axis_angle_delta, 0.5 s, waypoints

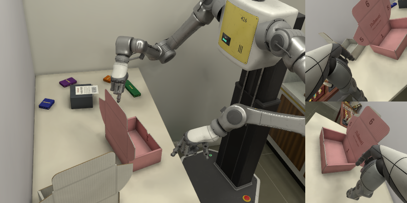R 607 -137 166, 5 6 -100, 59 80 8, 49, tips 11 7 135, 18 96 137, 6 48 94, -11 44 71. L 525 349 197, 8 -3 -100, -93 37 -9, 74, tips 9 10 133, 16 -113 134, 7 -47 80, -11 -43 71. Base. Camera 1066 1034 1037, -39 -72 -58, -90 43 7

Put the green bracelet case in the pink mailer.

right position: 0.0 -0.1 0.0; rotation: 0.17 0.33 0.93 0.3; gripper: 10.4; thumb: -0.3 -1.7 -0.1; index: 0.7 1.6 -0.2; middle: 0.0 6.5 4.1; ring: 0.0 0.0 0.0
left position: 0.0 0.0 0.0; gripper: 7.4; thumb: 0.0 -0.1 0.0; index: 0.0 0.0 0.0; middle: 0.0 0.0 0.0; ring: 0.0 0.0 0.0
base: 0.0 0.0 0.0
